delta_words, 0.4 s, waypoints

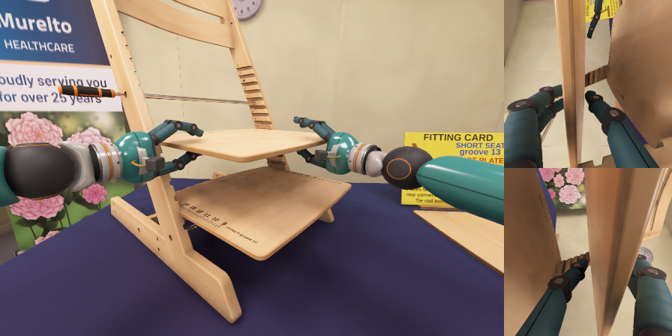R 124 74 527, -57 -5 82, 4 -100 -3, 47, tips 0 -8 153, 12 62 151, -12 50 150. L -126 73 440, 64 2 77, -4 100 2, 25, tips 0 4 152, 12 -38 147, -12 -38 147. Base. Head -11 14. Camera 350, 0 25 97, 100 0 0

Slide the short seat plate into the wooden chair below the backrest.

R right 37 up 1 near 54 tipaway 0 close 10t500500500i500489500m500489497 L left 35 up 4 near 42 tipaway 0 open 1t500499500i500500500m500500500 B500500500
